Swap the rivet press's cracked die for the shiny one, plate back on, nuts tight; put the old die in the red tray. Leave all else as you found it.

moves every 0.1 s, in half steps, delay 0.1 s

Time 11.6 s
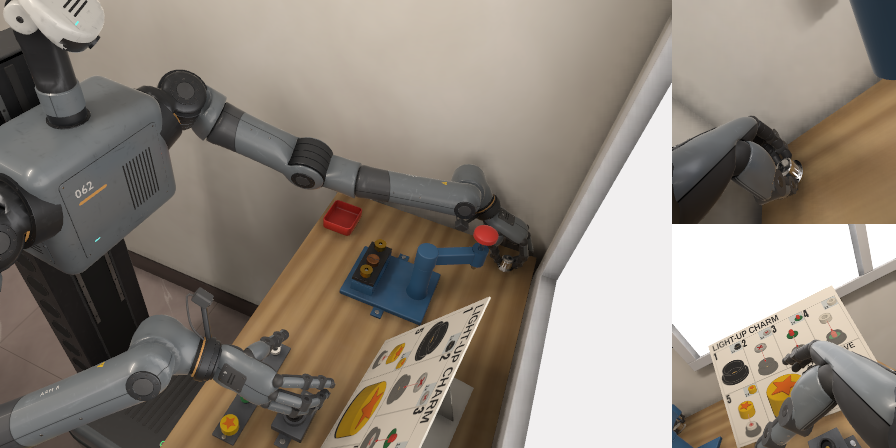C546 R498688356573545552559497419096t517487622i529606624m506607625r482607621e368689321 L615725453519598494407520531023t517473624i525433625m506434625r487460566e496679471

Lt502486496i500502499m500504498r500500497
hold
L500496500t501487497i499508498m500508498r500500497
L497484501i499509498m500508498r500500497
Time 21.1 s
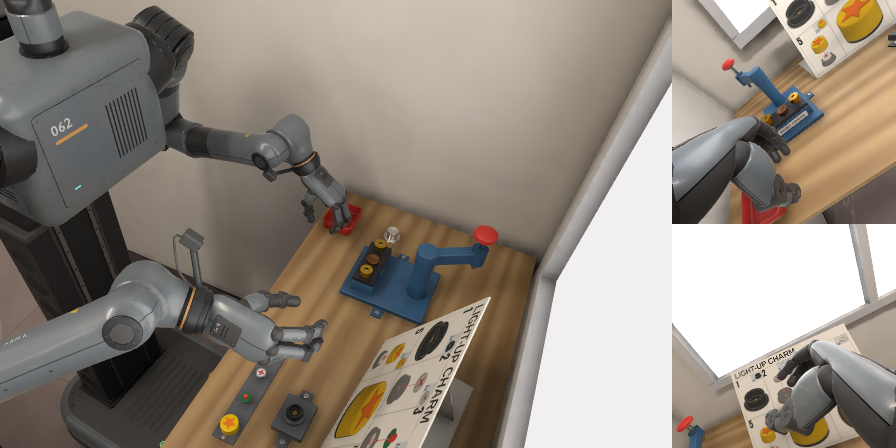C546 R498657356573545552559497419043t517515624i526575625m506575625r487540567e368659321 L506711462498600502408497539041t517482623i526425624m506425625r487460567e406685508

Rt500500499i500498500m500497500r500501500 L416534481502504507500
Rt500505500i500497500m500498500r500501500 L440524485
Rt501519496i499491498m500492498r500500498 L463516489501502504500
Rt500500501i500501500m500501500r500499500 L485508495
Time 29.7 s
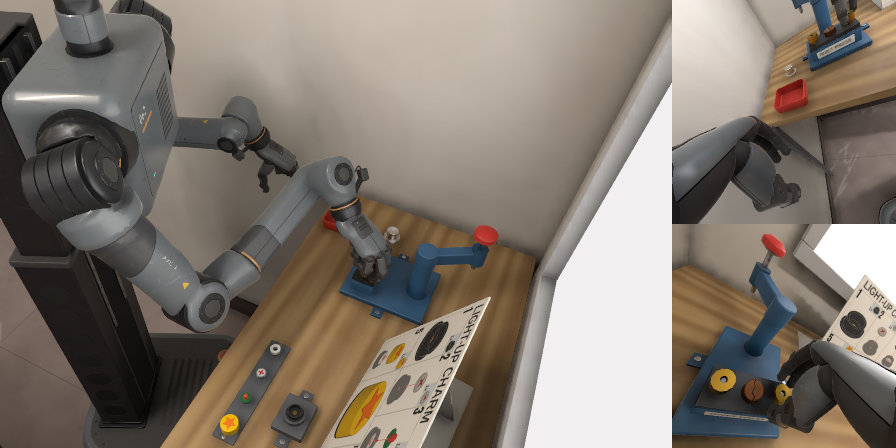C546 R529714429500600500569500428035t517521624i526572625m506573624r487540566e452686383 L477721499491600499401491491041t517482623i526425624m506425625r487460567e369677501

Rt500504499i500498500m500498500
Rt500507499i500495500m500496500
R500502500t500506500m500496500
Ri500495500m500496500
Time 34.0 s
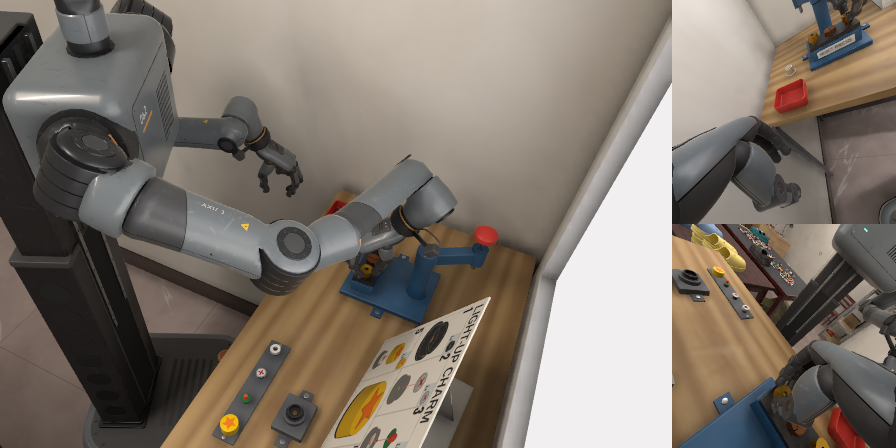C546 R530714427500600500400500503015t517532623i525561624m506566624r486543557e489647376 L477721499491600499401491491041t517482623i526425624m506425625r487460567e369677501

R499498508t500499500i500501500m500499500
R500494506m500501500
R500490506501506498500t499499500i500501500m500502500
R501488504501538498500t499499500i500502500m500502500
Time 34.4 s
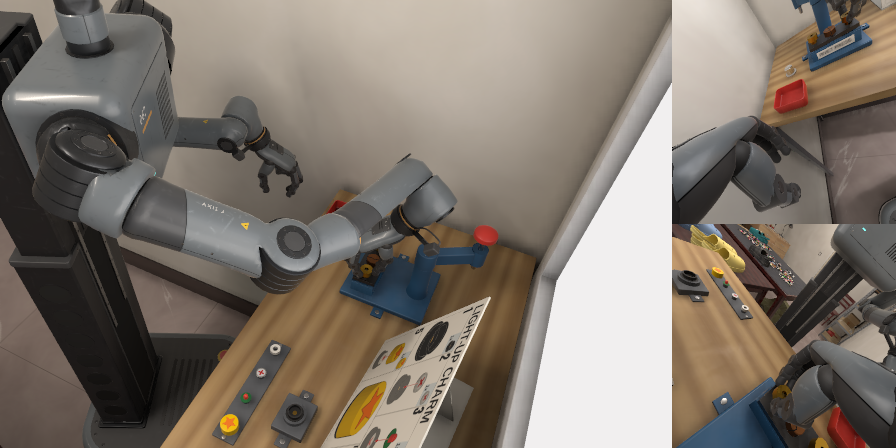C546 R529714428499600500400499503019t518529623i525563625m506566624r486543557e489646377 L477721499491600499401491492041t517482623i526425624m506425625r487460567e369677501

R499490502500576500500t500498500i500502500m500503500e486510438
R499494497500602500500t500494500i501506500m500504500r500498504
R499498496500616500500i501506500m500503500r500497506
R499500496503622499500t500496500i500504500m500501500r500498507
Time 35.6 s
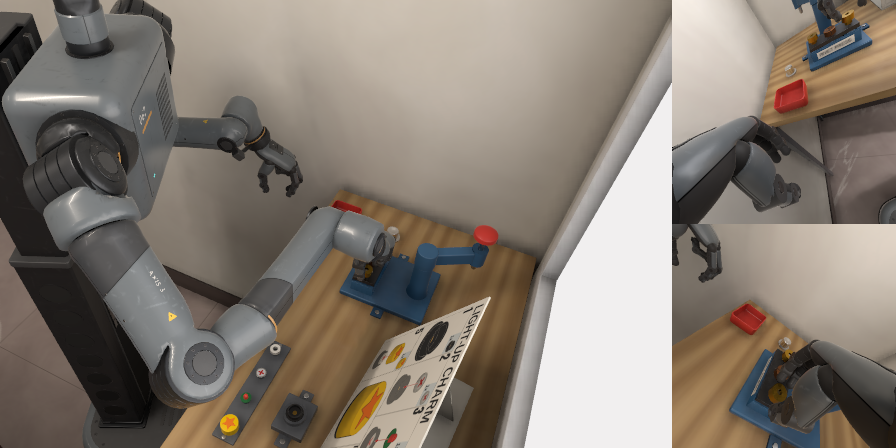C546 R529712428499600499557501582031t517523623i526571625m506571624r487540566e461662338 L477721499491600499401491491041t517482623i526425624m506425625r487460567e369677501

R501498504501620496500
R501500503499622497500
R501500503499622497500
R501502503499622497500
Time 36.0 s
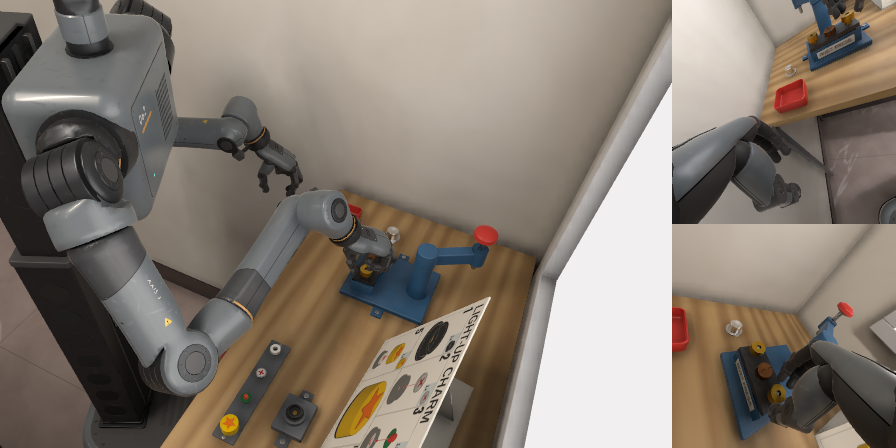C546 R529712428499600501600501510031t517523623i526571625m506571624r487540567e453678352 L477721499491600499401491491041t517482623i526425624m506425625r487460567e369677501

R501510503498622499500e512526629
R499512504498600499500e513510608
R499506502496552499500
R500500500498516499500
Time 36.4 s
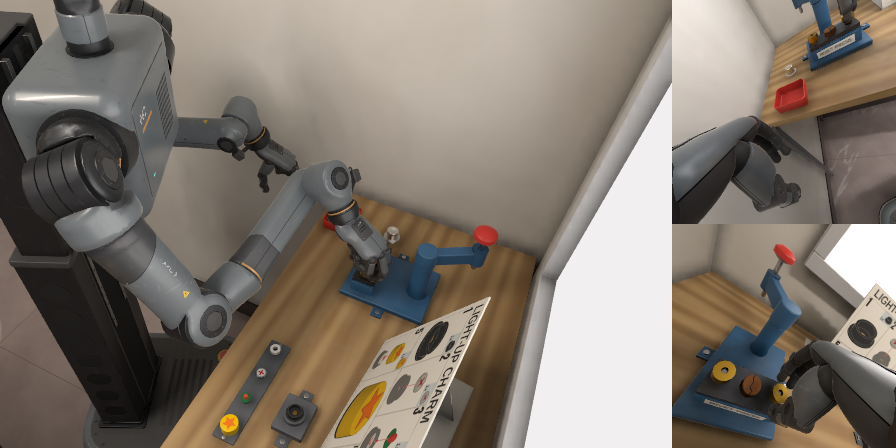C546 R529714429500600501574501433031t517523623i526571625m506571624r487540567e454685377 L477721499491600499401491491041t517482623i526425624m506425625r487460567e369677501

hold
hold
hold
R499502502t500502500i500497500m500498500
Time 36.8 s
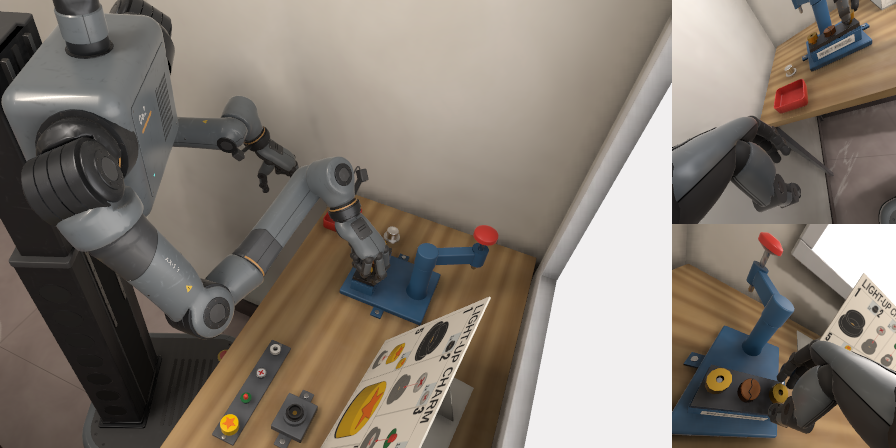C546 R529714428500600500569500427031t517523623i526571625m506571624r487540567e454685379 L477721499491600499401491491041t517482623i526425624m506425625r487460567e369677501

R500504500t500504500i500495500m500495500
R500504500t500504500i500495500
R500504500t500504500i499495500m500495500
Rt500504500i500499500m500495500
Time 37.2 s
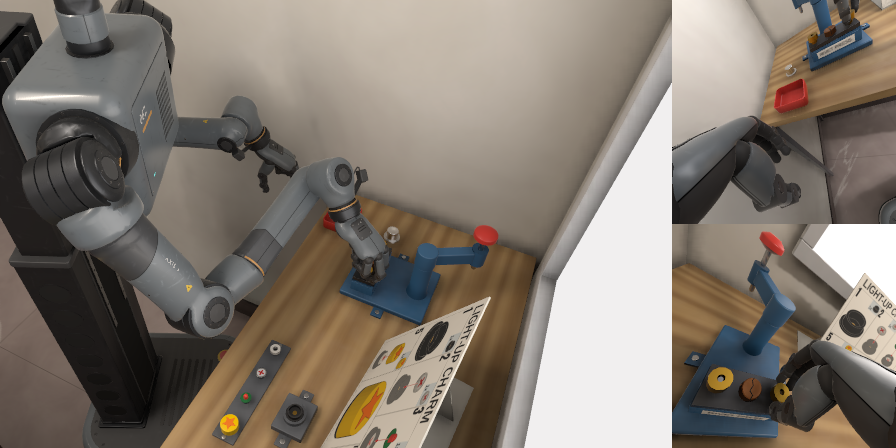C546 R529714428500600500569500428024t517526623i525567625m506567624r487540567e454685379 L477721499491600499401491491041t517482623i526425624m506425625r487460567e369677501

R500500500500494500500m500495500
R498500499500462500500t500499500i500498499m500500499
R498500499500424500500t501509498i499492498m500496498r500500499
R499500497500398500500t501517495i499489497m500492497r500500497e492482389
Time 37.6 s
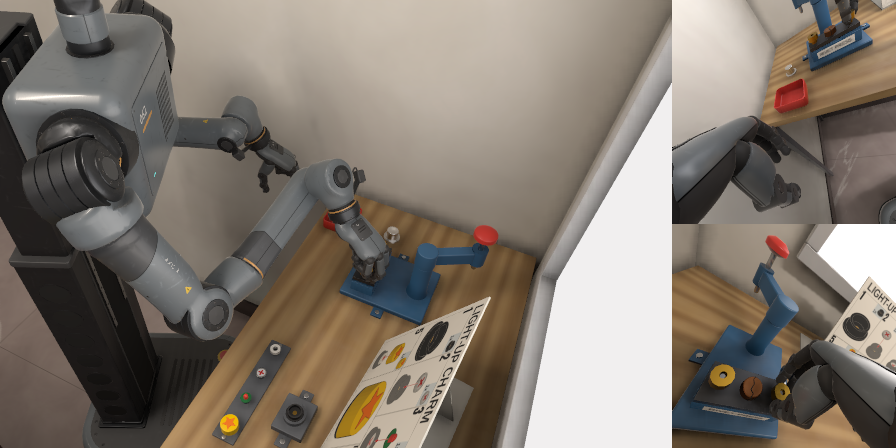C546 R529714429500600500577500436020t517528624i525566625m506564625r487540567e454685376 L477721499491600499401491491041t517482623i526425624m506425625r487460567e369677501

R499500497500386500500t501520494i499488497m500491497
R498500499500380500500t501521492i499488496m500491496r500500497
R496500499500378500500t502523492i499486496m500490496r500500497e512434392
R499500497500378500500t502524491m500489495r500500497
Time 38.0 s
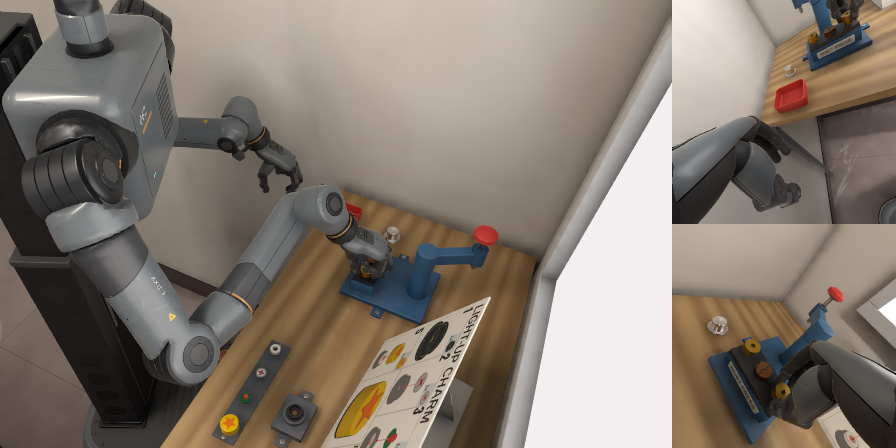C546 R529715428500600499599500511017t517530623i525564625m506563624r487540564e452679353 L477721499491600499401491491041t517482623i526425624m506425625r487460567e369677501

R499500497502380501500m500488495r500500497
R499500497501388503500r500500497
R501500498499396502500
R501500496499400502500i499486495r500501498e560442510
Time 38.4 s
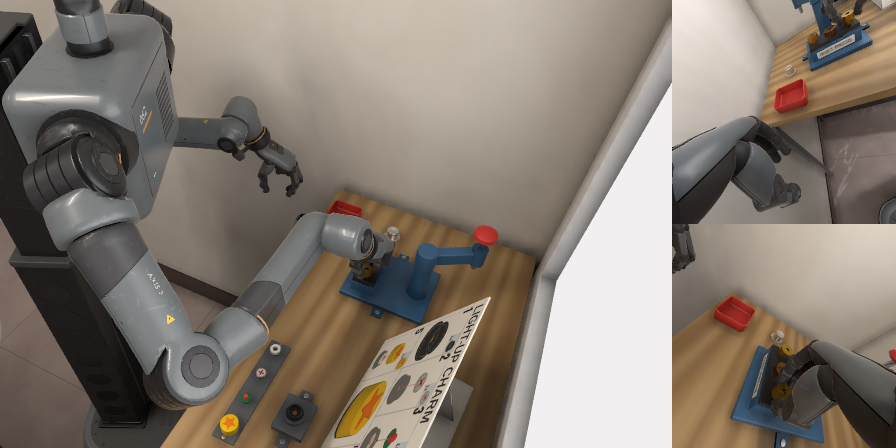C546 R529715428500600499555500583017t517530623i525564625m506564624r487540560e462660337 L477721499491600499401491491041t517482623i526425624m506425625r487460567e369677501

R501500498499400502500
R501500498499396502500
R503500499499388502500r500501499
R502500501499382502500
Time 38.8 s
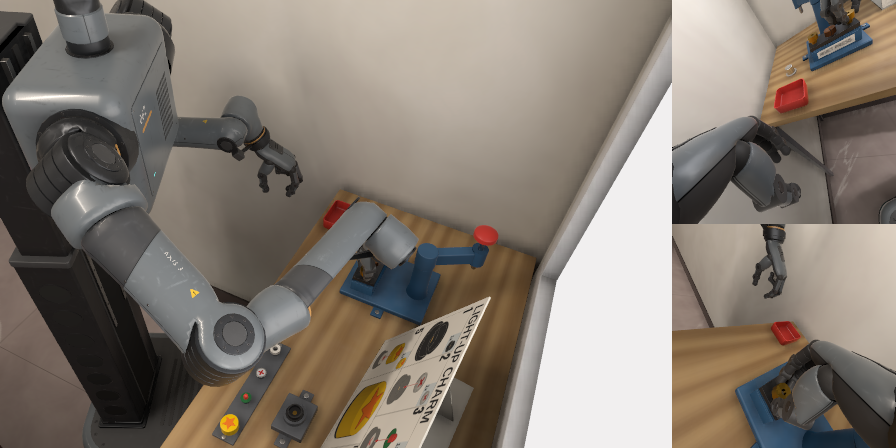C546 R529715428501600499484501599017t517530623i525564624m506564624r487541558e474651343 L477721499491600499401491491041t517482623i526425624m506425625r487460567e369677501

R502500501500380500500
R502500501498378499500
R501500503498378499500
R499498502498394499500
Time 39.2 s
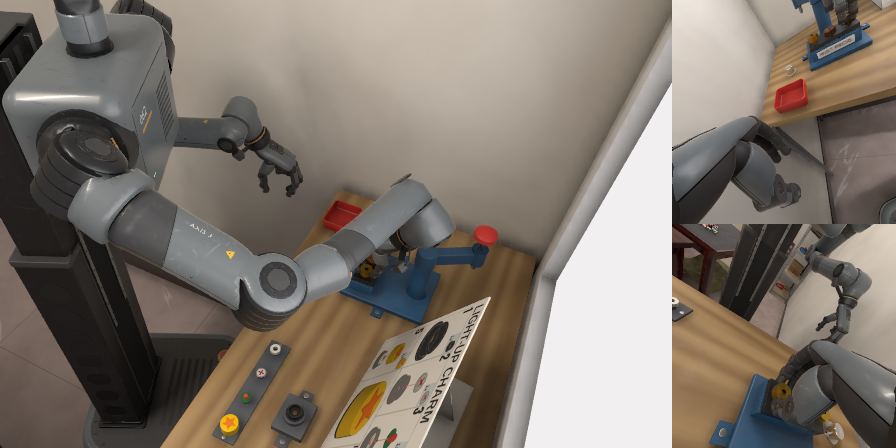C546 R529714428500600501414500550017t517530623i525564624m506564624r487542557e486648364 L477721499491600499401491491041t517482623i526425624m506425625r487460567e369677501

R500498500498438499500e516482552
R500500500496478499500
Ri499488496r500501499
Rt502516495i499491498m500492497
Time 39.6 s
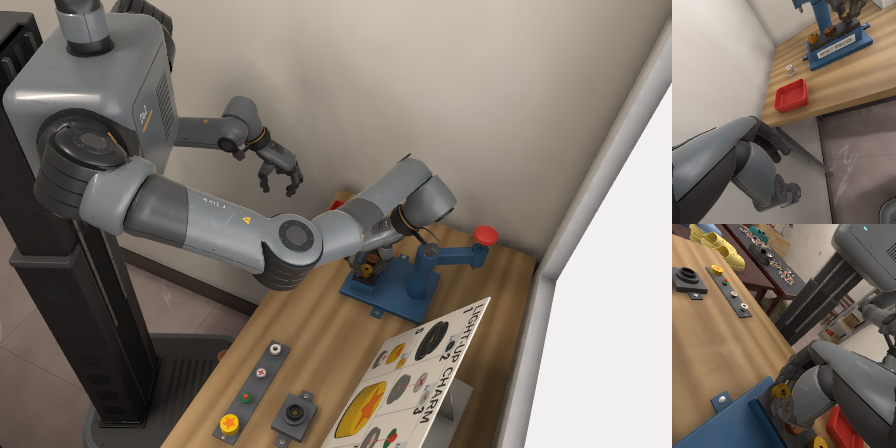C546 R529714428500600500400500503017t517530623i525563624m506563624r487542557e490644376 L477721499491600499401491491041t517482623i526425624m506425625r487460567e369677501

R500498500t501511497i500494498m500495498
Rt500503500i500498500m500499500r500499501
R500496500t500499500i500501500m500501500
R500492500i500501500m500501500
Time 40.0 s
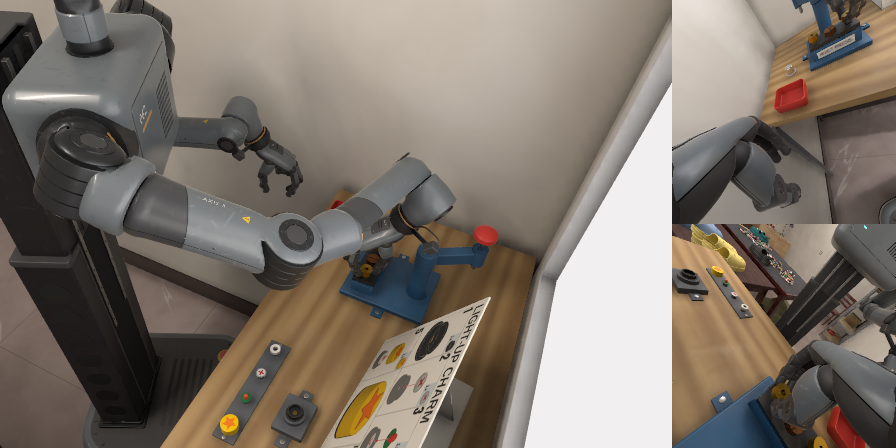C546 R529714428500600500400500503019t517528623i525564625m506564624r486543556e490644377 L477721499491600499401491491041t517482623i526425624m506425625r487460567e369677501

R500490500500512500500t500499499i500502499m500502499
R500490500502546501500t500498500i500502500m500502500
R501492498502582501500t500496500i500505500m500504500r500499502
R499494497500604500500i500505500r500499505e471518407
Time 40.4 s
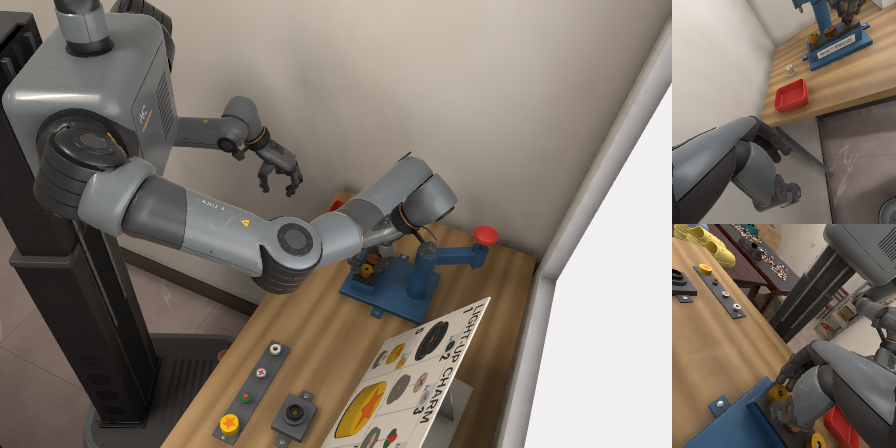C546 R529713429500600500401500517023t517527623i525567624m506566624r487542557e490645373 L477721499491600499401491491041t517482623i526425624m506425625r487460567e369677501

R499498496500616500500i500503500m500503500r500499505
R499500497502622501500r500499506
R496500499503622499500r500500505e437514395
R496500501503618499500
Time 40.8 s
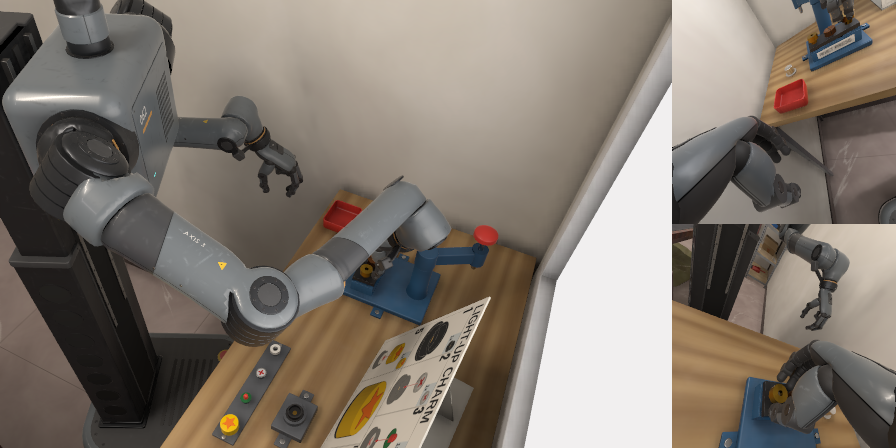C546 R530712428500600499446501584030t517523623i526571625m506570624r487540563e481649352 L477721499491600499401491491041t517482623i526425624m506425625r487460567e369677501

R496500501503614499500e429530431
R496500501503608499500e427548455
R497498501503604499500
R499498504503604499500
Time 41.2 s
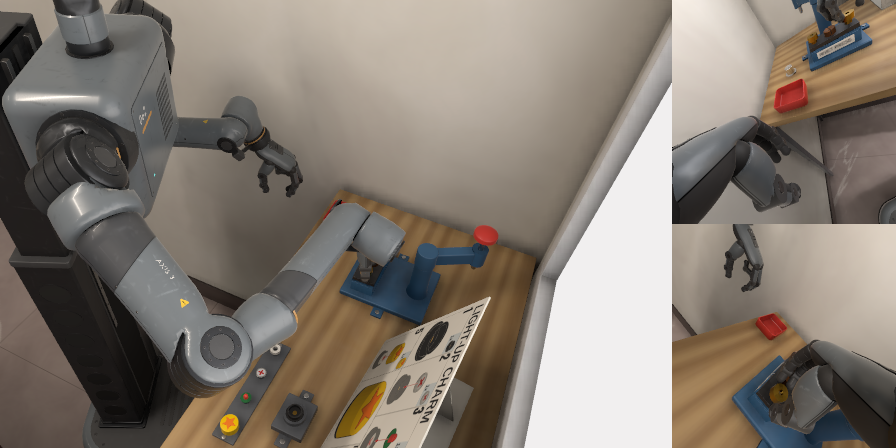C546 R529712427499600498526502596030t517523623i526571625m506570624r487541566e467655338 L477721499491600499401491491041t517482623i526425624m506425625r487460567e369677501

R498500506501610498500
R499500504501616498500
R499500504501620496500
R499500502499622497500
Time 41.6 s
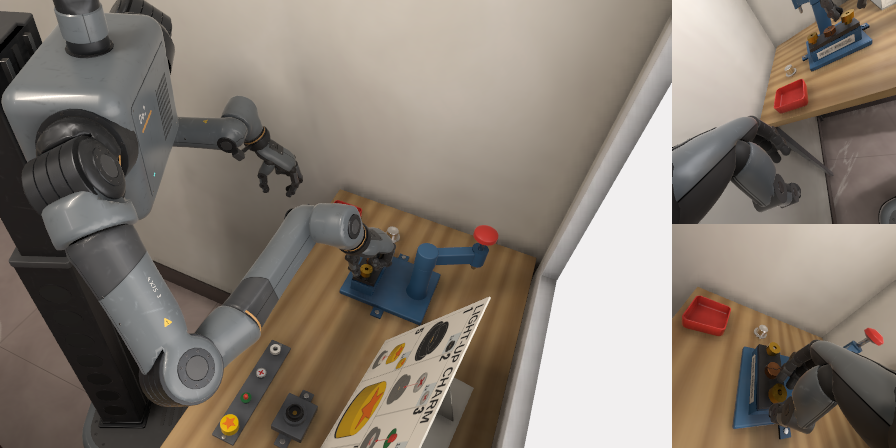C546 R529712428499600500582501557030t517523623i526571625m506570624r487541566e456669342 L477721499491600499401491491041t517482623i526425624m506425625r487460567e369677501

R501500503498622499500
R501504503498622499500
R501512504498622499500e518524625
R499512504498592499500e521506590
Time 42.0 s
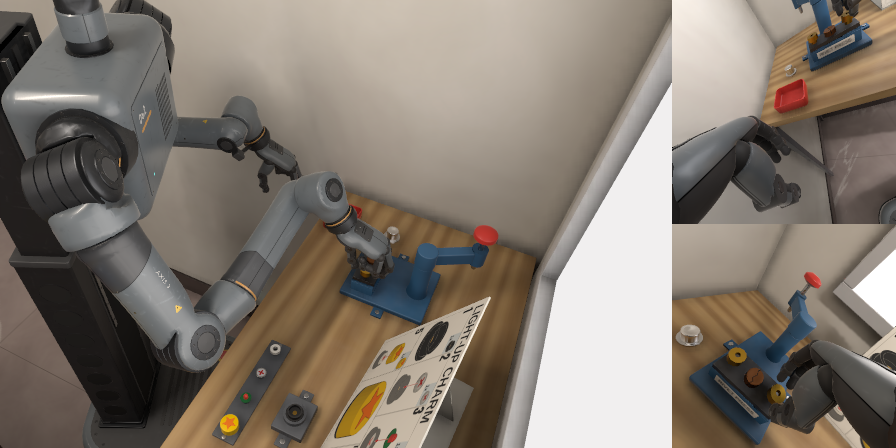C546 R529712428499600501592501461030t517523623i526571625m506570624r487541566e454683365 L477721499491600499401491491041t517482623i526425624m506425625r487460567e369677501

R499504504496542499500
R498500499
hold
R498500499500500500500
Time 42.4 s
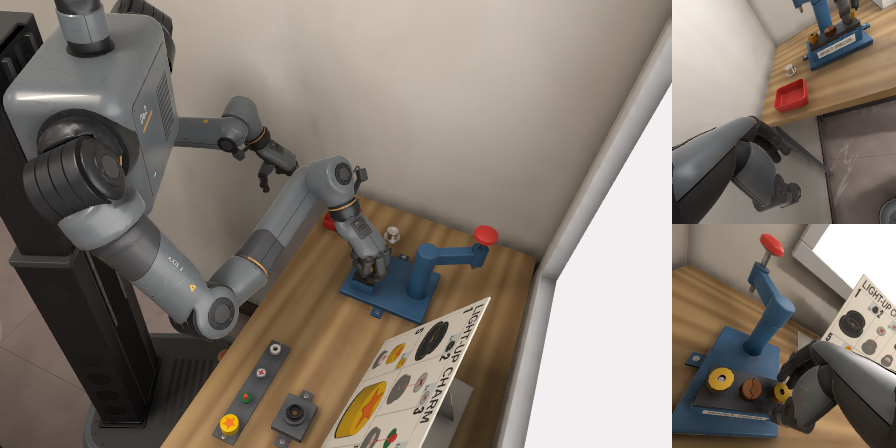C546 R529714429500600500569500428030t517523623i526571625m506570624r487541566e456683377 L477721499491600499401491491041t517482623i526425624m506425625r487460567e369677501

hold
Rt500503500i500497500m500497500
R502502501t500504500i500495500m500496500
Rm500496500
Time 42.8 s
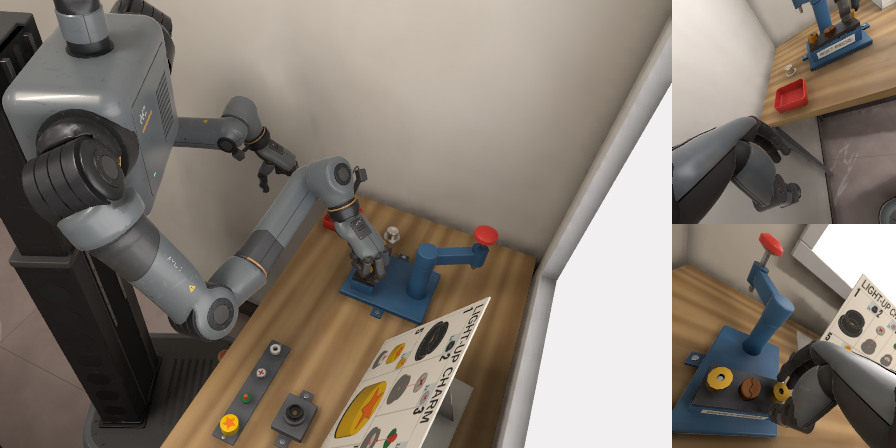C546 R528714429500600500569500428030t517523623i526570625m506570624r487541566e456683377 L477721499491600499401491491041t517482623i526425624m506425625r487460567e369677501

R500504500t500503500i500495500m500496500
Rt500503500i500495500m500496500
Ri500501500m500496500
R500500500500492500500t500499500i500498499m500501500
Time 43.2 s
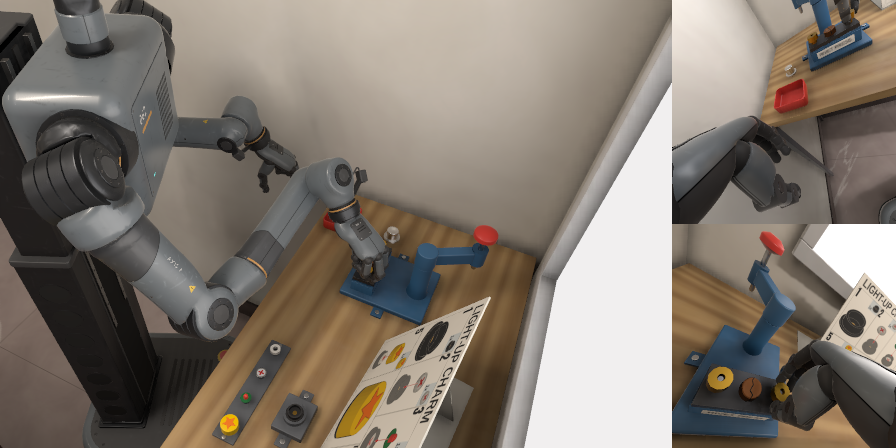C546 R529714428500600500569500428021t517527623i525566625m506565624r487541566e456683377 L477721499491600499401491491041t517482623i526425624m506425625r487460567e369677501

R498502499500458500500t501510498i499493498m500496498r500500499
R499502497500422500500t502518495i499489497m500492497r500500497
R499500497499396502500t502519494i499489497m500491496e493474387
R499500497499384502500t502520493i499488496m500491496r500500497
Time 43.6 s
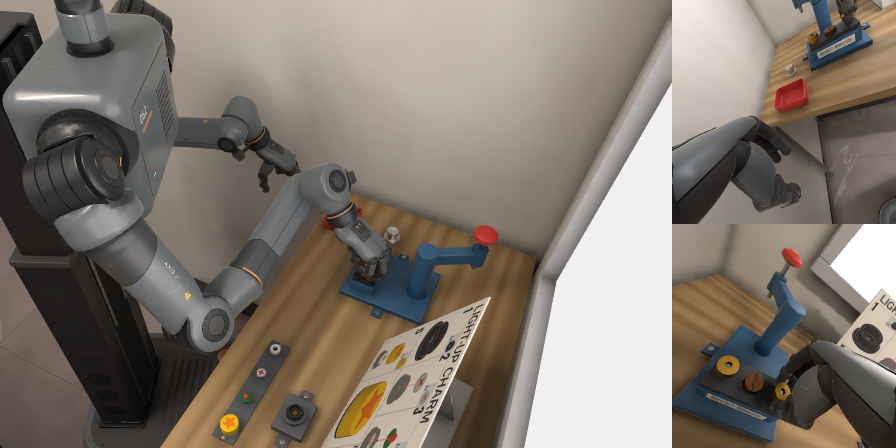C546 R529715429500600500582500443019t517529623i525565625m506564624r487541566e455683368 L477721499491600499401491491041t517482623i526425624m506425625r487460567e369677501

R498500499500380500500t502522492i499486496m500491496r500500497
R498500499500378500500t502523492i499485495m500490496e510432398
R498500499502378501500r500500497
R498500499502382501500
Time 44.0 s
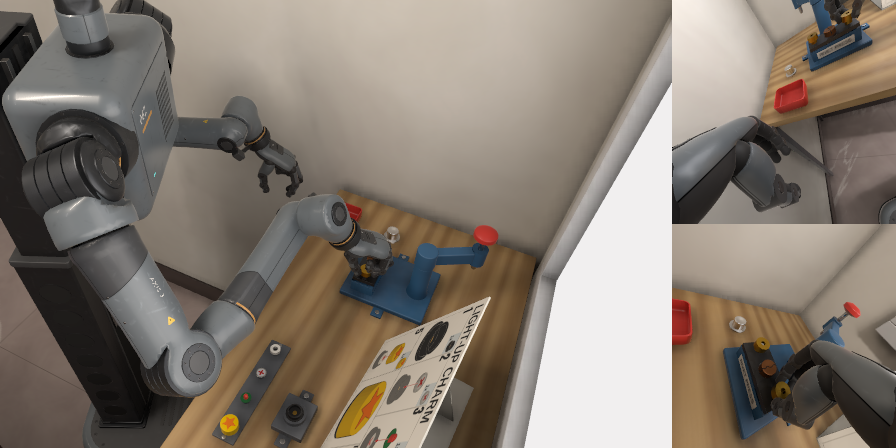C546 R529715428500600499594500535016t517531623i525565625m506563624r487541562e456672345 L477721499491600499401491491041t517482623i526425624m506425625r487460567e369677501

R498500499502390501500r500501497
R501500498499400502500
R501500498499404502500
R501500498499404502500r500501498
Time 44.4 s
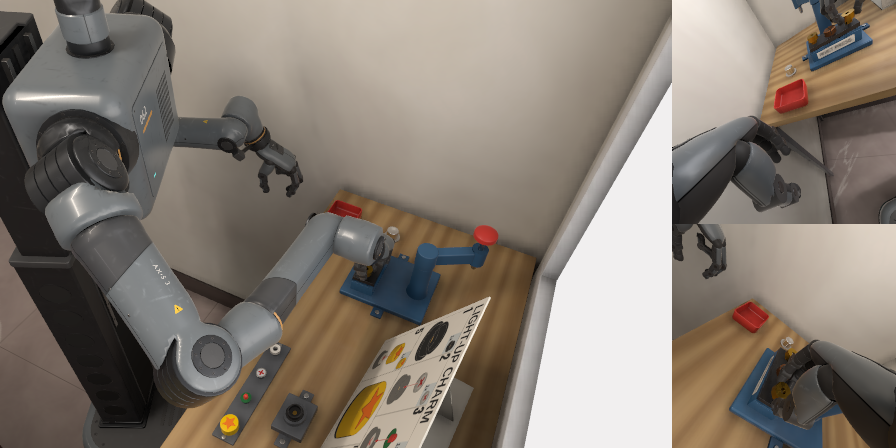C546 R529715428501600499538500592016t516531623i525565624m506563624r487541558e467653336 L477721499491600499401491491041t517482623i526425624m506425625r487460567e369677501

R500500500499400502500
R500500500499392502500
R500500500499384502500
R499500502497380501500
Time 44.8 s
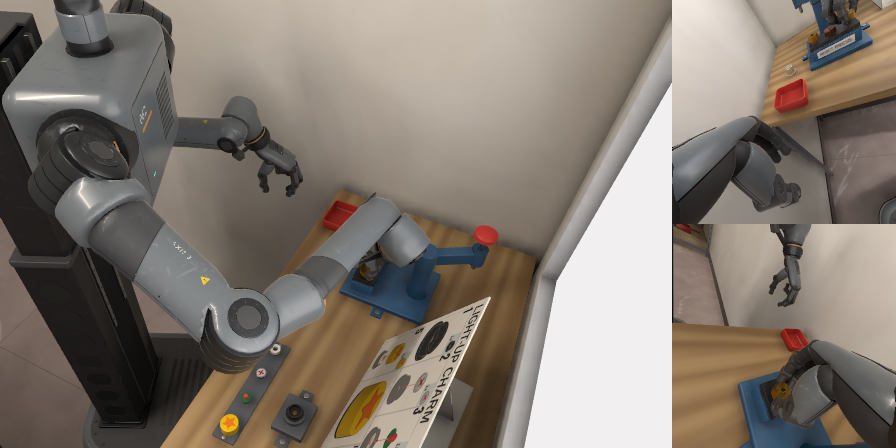C546 R530714428501600500465500594016t516530623i525565624m506563624r486542557e479648347 L477721499491600499401491491041t517482623i526425624m506425625r487460567e369677501

R499500502498378499500
R499500502498378499500
R500500500498390499500
R498500499498432499500
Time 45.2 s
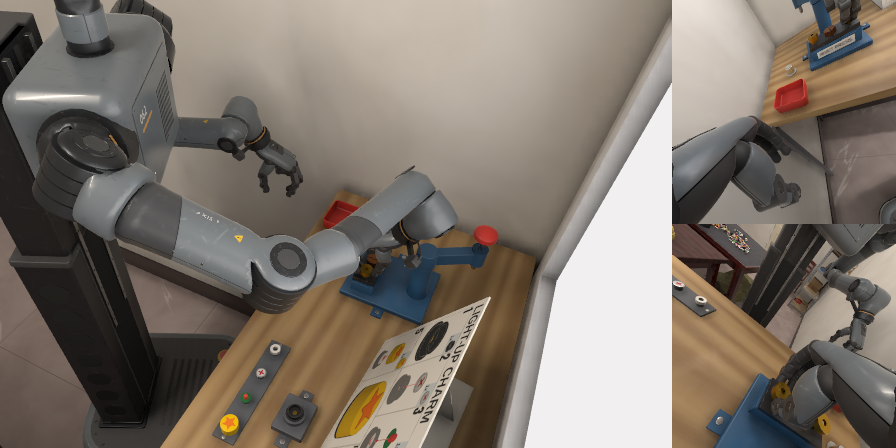C546 R530714429500600500405500532016t516530623i525565624m506562624r486542556e489645370 L477721499491600499401491491041t517482623i526425624m506425625r487460567e369677501

hold
hold
hold
R500498500t502517494i499490497m500494497
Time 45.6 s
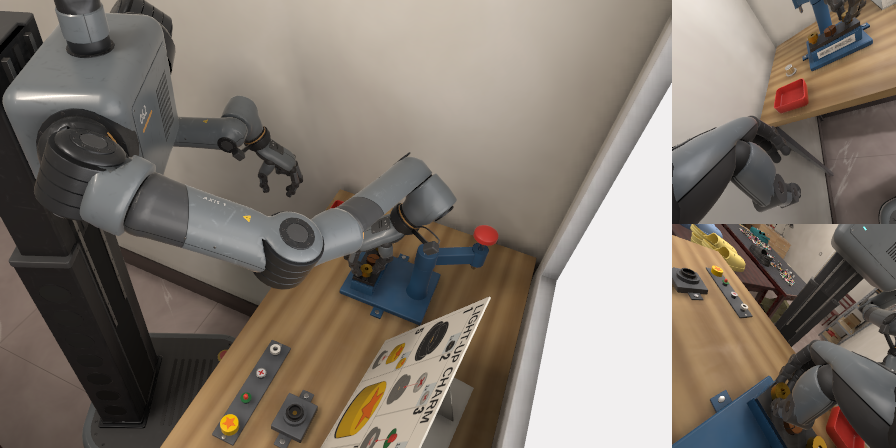C546 R529714429500600500400500503016t516530623i525564624m506562624r486542556e490644377 L477721499491600499401491491041t517482623i526425624m506425625r487460567e369677501

R498496499t501505499i500497499m500498499
R498492499t500499500i500501500m500501500
R501490498500506500500t500499500i500502500
R501488498500538500500t500499500i500502500m500502500e497496467
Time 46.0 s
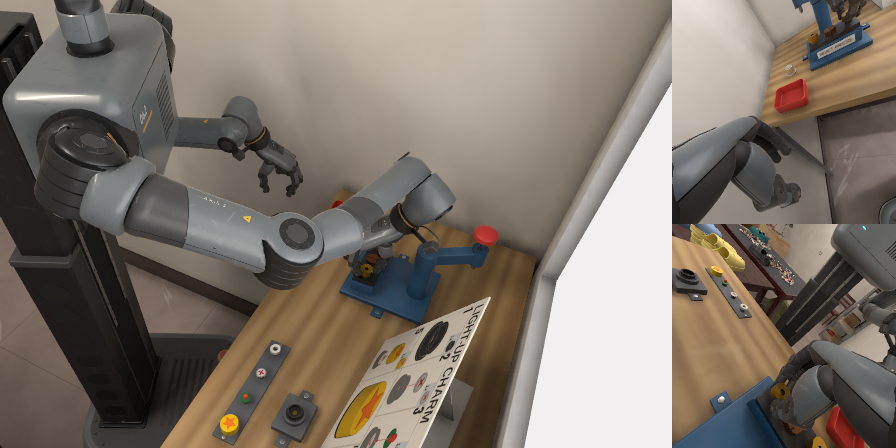C546 R529714429500600500400500503019t517528623i525565624m506563624r486542556e490644376 L477721499491600499401491491041t517482623i526425624m506425625r487460567e369677501

R501490498501576498500t500499500i500502500m500502500e490502433
R499494497501602498500t500496500i500504500m500506500r500499502e476512407
R499498496502616501500r500499505
R499500497502622501500r500498507
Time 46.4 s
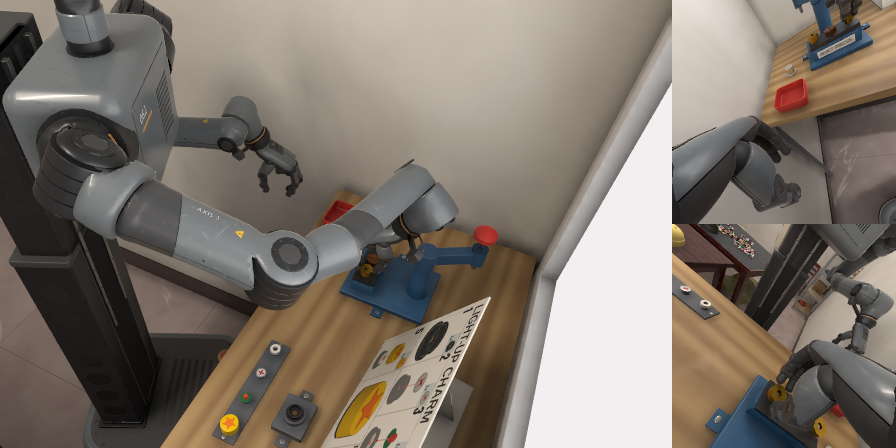C546 R529712429501600499412501548024t516526623i525568624m506566624r487542557e488644365 L477721499491600499401491491041t517482623i526425624m506425625r487460567e369677501

R498500499502622501500r500498506
R497498501503616499500r500499505e440502405
R498500499503610499500e442504423
R496500501503604499500t501500500e436530446
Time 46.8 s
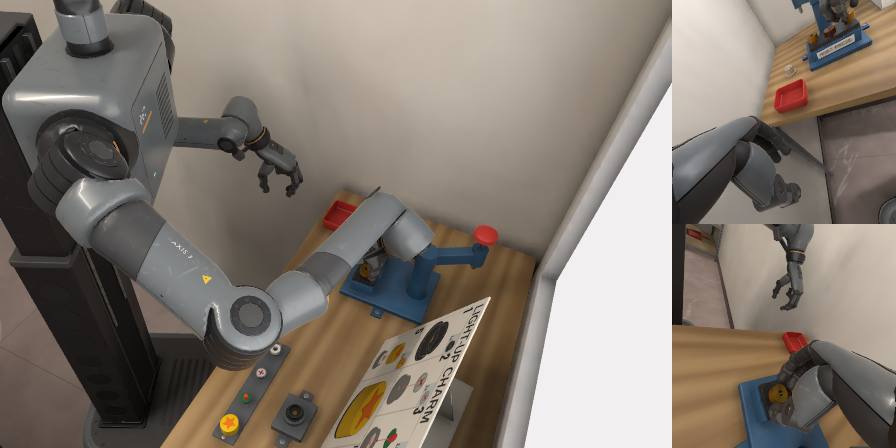C546 R530712428500600498481502598030t516523623i526570624m506570624r487540564e477647343 L477721499491600499401491492041t517482623i526425624m506425625r487460567e369677501

R495500502504598499500r500500501
R497498503503598497500e441560488
R499498504501604498500
R499498504501610498500
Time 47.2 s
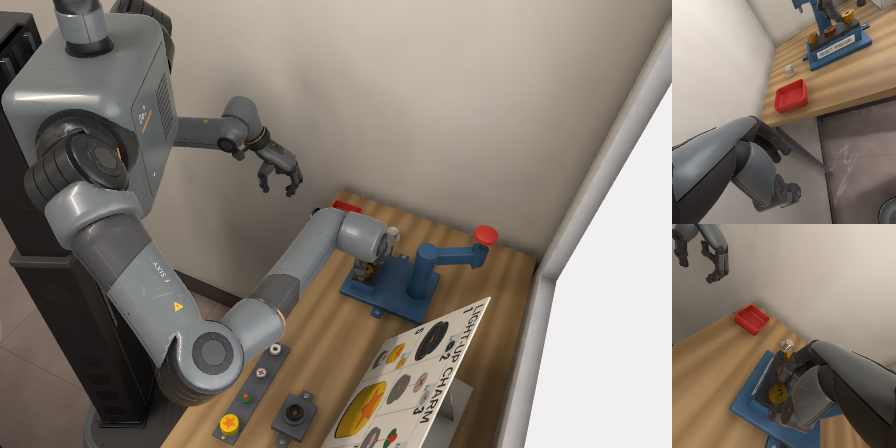C546 R529712428499600499552501585030t517523623i526570624m506570624r487540566e464655336 L477721499491600499401491491041t517482623i526425624m506425625r487460567e369677501

R499500504501616496500
R501500503501620496500
R501498503501622498500
R501500503501622498500e505554614
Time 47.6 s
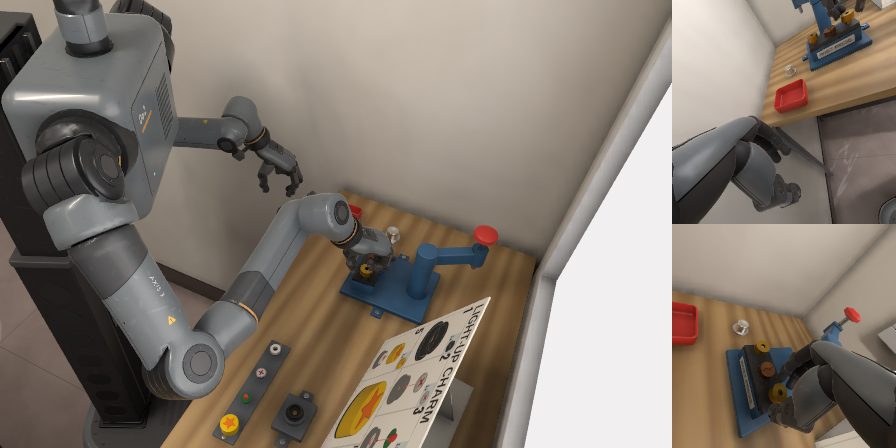C546 R529712428499600500598501518030t517523623i526570624m506570624r487540566e456673347 L477721499491600499401491491041t517482623i526425624m506425625r487460567e369677501

R501506503498622499500
R501510504498614499500
R499506504498572499500
R497502501498528499500
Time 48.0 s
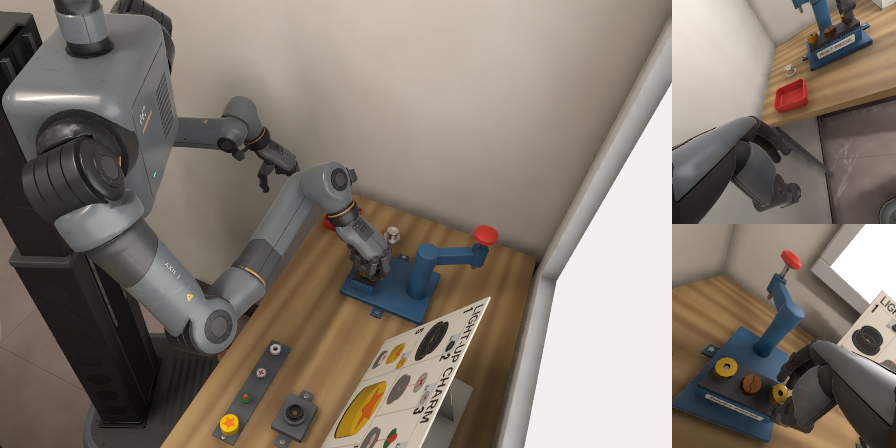C546 R529713428499600501583501444030t517523623i526570624m506570624r487540566e457682372 L477721499491600499401491491041t517482623i526425624m506425625r487460567e369677501

hold
hold
hold
hold
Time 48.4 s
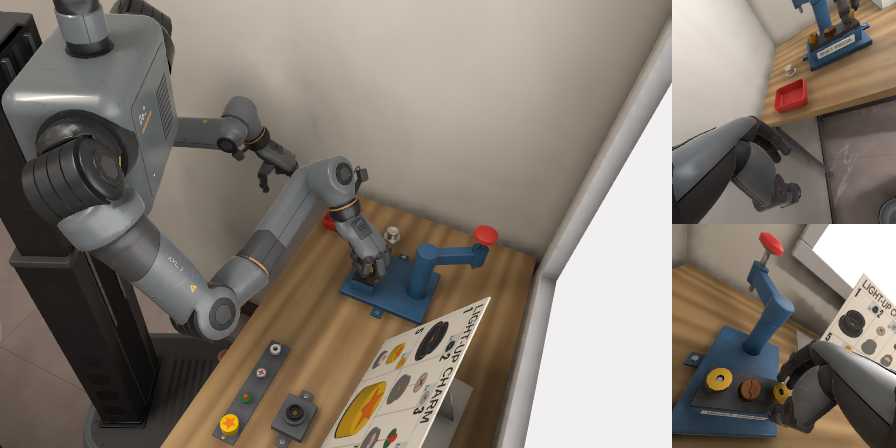C546 R529714428500600500569500428030t517523623i526570624m506570624r487540566e457683377 L477721499491600499401491491041t517482623i526425624m506425625r487460567e369677501

R499502502t500505500i500496500m500496500
R500502500
R500504500i500496500
Rt500503500i500496500m500496500
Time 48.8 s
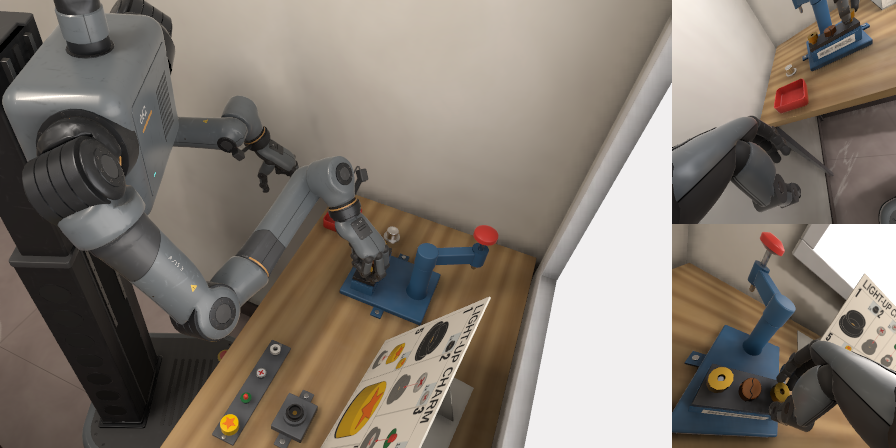C546 R529714429500600500569500428024t517526623i525568624m506567624r487540566e457683377 L477721499491600499401491491041t517482623i526425624m506425625r487460567e369677501

R500502500t500503500i500496500m500496501
R500500500500494500500t500499500i500501500
R500500500500462500500t500500499i500499500m500501500e500492451
R498502499500424500500t501510497i500494498m500497498r500500499
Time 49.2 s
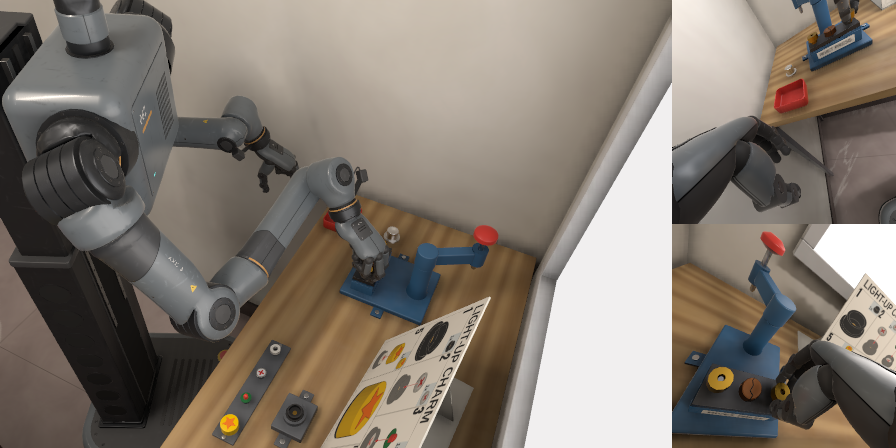C546 R529714429500600500569500428020t517528624i525566625m506564625r487540566e457683376 L477721499491600499401491491041t517482623i526425624m506425625r487460567e369677501

R499500497500398500500t502520494i499489497m500492496r500500497
R499500497500386500500t502520495i499489497e493462381
R498498499500380500500t501521493i499488496m500491496r500500497
R498498499500378500500t502522492i499486496m500490496r500500497
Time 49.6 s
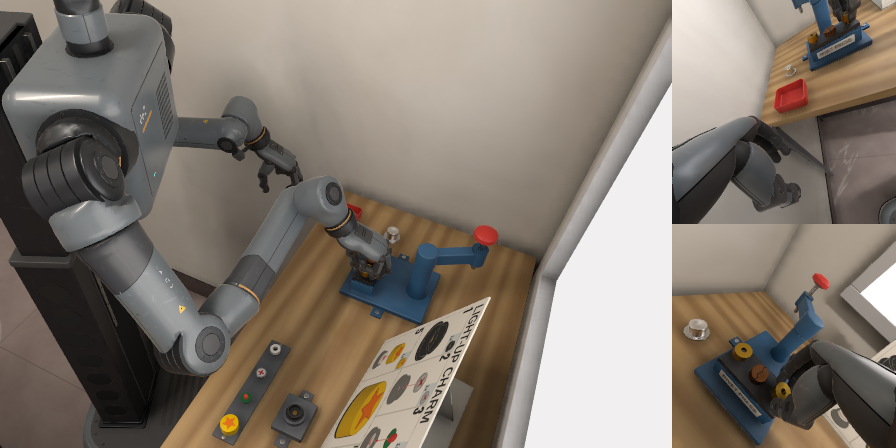C546 R529714428500600499599500489017t518530623i525566625m506563624r487540564e456678355 L477721499491600499401491491041t517482623i526425624m506425625r487460567e369677501

R500500500502378501500t502523491i499485495m500489495r500500497e525414416
R500500500502380501500r500500497
R500498500502392501500r500500497
R502500501502402501500
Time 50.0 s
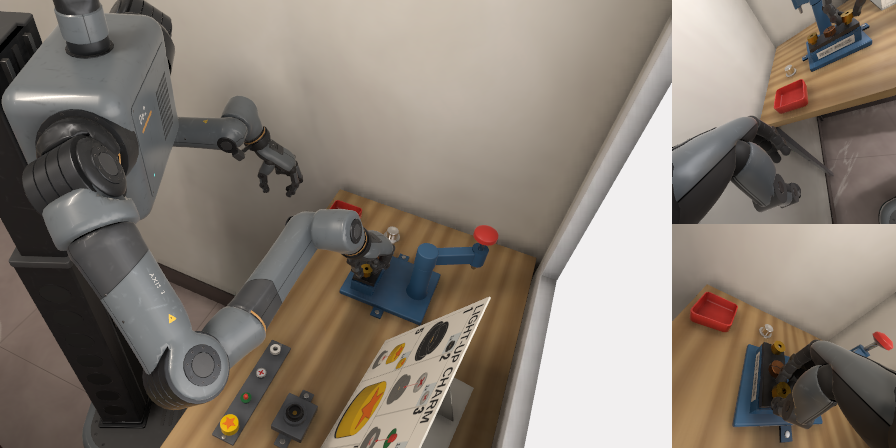C546 R529714428500600499571501571016t517532623i525565624m506563624r487540560e461660337 L477721499491600499401491492041t517482623i526425624m506425625r487460567e369677501

R502500501499406502500e555442513
R503500499499406502500r500501499
R502498501499404502500
R501498503500394500500
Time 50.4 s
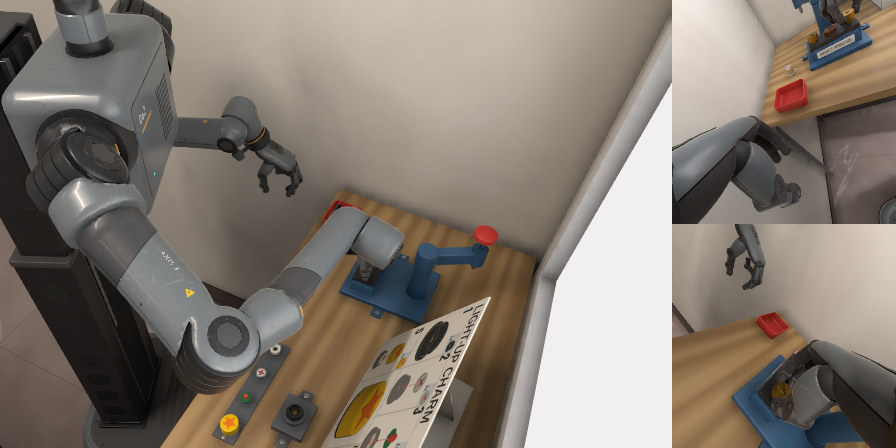C546 R529714428500600499507501600016t517531623i525565624m506563624r487540558e473648339 L477721499491600499401491491041t517482623i526425624m506425625r487460567e369677501

R501498503500384500500r500501499
R501498503500378500500
R501500504497378501500
R499500504497378501500m500489496r500501499
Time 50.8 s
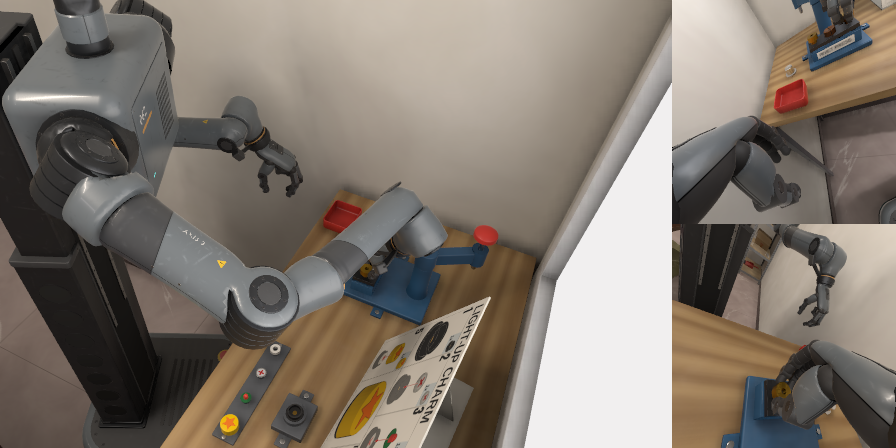C546 R530714428501600501432500573016t517531623i525565624m506563624r487542557e484646356 L477721499491600499401491491041t517482623i526425624m506425625r487460567e369677501

R499498504498384499500e530476602
R499498502498424499500
R497498501498468499500
hold
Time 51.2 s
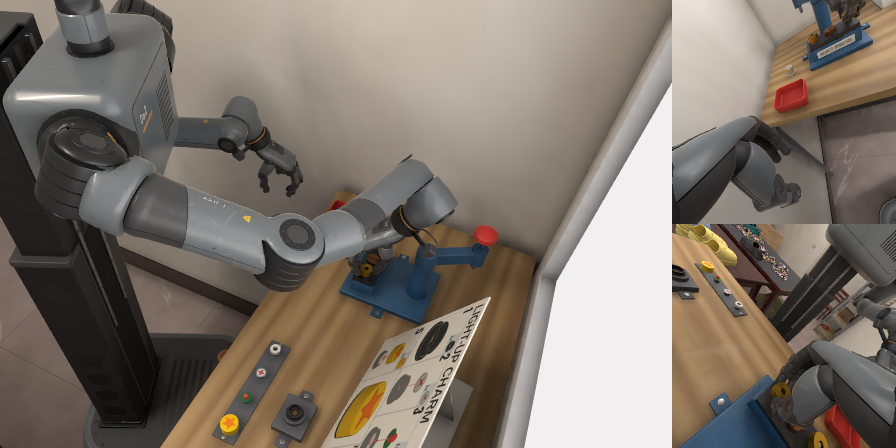C546 R530714429500600501400500509016t518531623i525565624m506562624r486542556e491643376 L477721499491600499401491491041t517482623i526425624m506425625r487460567e369677501

hold
Rt501519494i499489497m500492497
R498496499t500507498i500496499m500497499
R498492499t500499500i500501500m500501500
